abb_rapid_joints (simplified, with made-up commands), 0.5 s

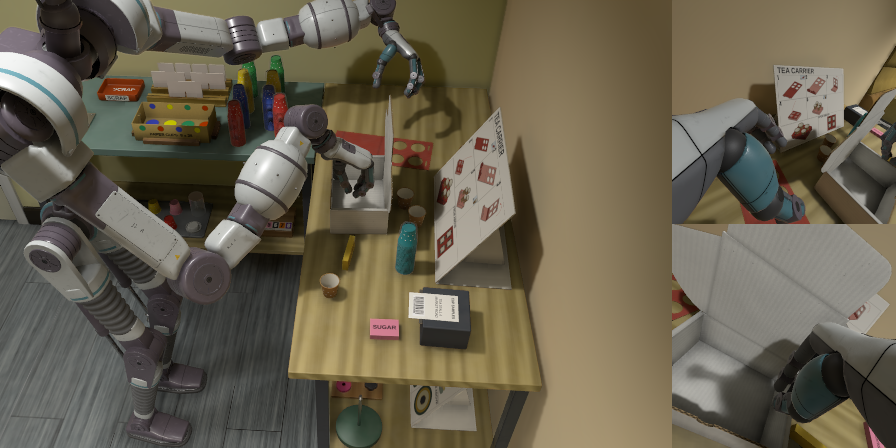R joints 48 3 -55 101 1 -96 52, 624 182 134, 1 0 -100, 100 6 1, 1, tips 22 45 153, 30 67 155, 6 66 155. L joints 49 48 -6 55 97 -89 -22, 700 558 213, -22 -67 -71, -95 31 0, 78, tips 22 -9 153, 30 -107 155, 6 -107 154. Torso joints 546. Base. Camera 737 -1114 1279, -9 71 -70, 99 12 0
T_ROB_R: MoveAbsJ [47.6,2.9,-54.8,101.2,1.0,-96.1,52.2], v10, fine, tool0;
T_ROB_R: g_MoveTo 1.0;
T_ROB_R: Set_thumb [21.7,45.2,153.4];
T_ROB_R: Set_index [29.6,67.4,154.9];
T_ROB_R: Set_middle [5.7,65.8,154.7];
T_ROB_L: MoveAbsJ [48.8,48.3,-5.8,54.7,96.6,-89.0,-21.5], v10, fine, tool0;
T_ROB_L: g_MoveTo 78.4;
T_ROB_L: Set_thumb [21.6,-8.5,153.2];
T_ROB_L: Set_index [29.7,-107.2,154.7];
T_ROB_L: Set_middle [6.0,-107.4,154.5];
Set_torso [546.2];
Set_base [0.0,0.0,0.0];

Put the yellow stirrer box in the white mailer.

T_ROB_R: MoveAbsJ [45.0,6.7,-52.8,105.8,-0.1,-98.0,53.4], v100, fine, tool0;
T_ROB_R: g_MoveTo 35.4;
T_ROB_R: Set_thumb [21.6,28.2,153.4];
T_ROB_R: Set_index [29.6,87.4,154.7];
T_ROB_R: Set_middle [5.7,86.9,154.5];
T_ROB_L: MoveAbsJ [48.8,48.3,-5.8,54.8,96.6,-88.9,-21.4], v10, fine, tool0;
T_ROB_L: Set_thumb [21.7,-8.3,153.2];
T_ROB_L: Set_index [29.8,-107.1,154.9];
T_ROB_L: Set_middle [5.9,-107.5,154.4];
Set_base [0.1,0.0,0.0];
